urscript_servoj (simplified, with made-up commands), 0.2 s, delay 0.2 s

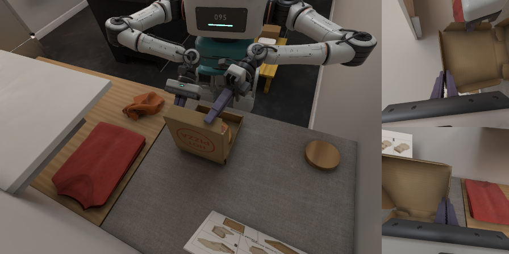R joints 100 24 -106 115 38 -88 106, 572 -85 165, 82 -11 -56, -13 -99 0, 2. L joints 90 45 -88 122 23 -56 -10, 598 66 279, 88 -37 -29, -29 4 -95, 8. Torso joints 336. Base. Camera 954 175 770, -53 -26 -81, -29 95 -11
right: servoj([1.7376, 0.4137, -1.8430, 2.0054, 0.6630, -1.5310, 1.8477])
right: rq_move(251)
left: servoj([1.5739, 0.7932, -1.5297, 2.1313, 0.4025, -0.9858, -0.1686])
left: rq_move(240)
set_torso([0.336])
set_base([0.000, 0.000, 0.0000])

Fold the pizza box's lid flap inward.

right: servoj([1.7421, 0.4141, -1.8392, 2.0059, 0.6700, -1.5348, 1.8448])
right: rq_move(255)
left: servoj([1.3505, 0.8104, -1.5530, 2.1589, -0.2133, -0.9637, 0.0366])
left: rq_move(239)
set_torso([0.334])
set_base([0.000, 0.000, -0.0001])
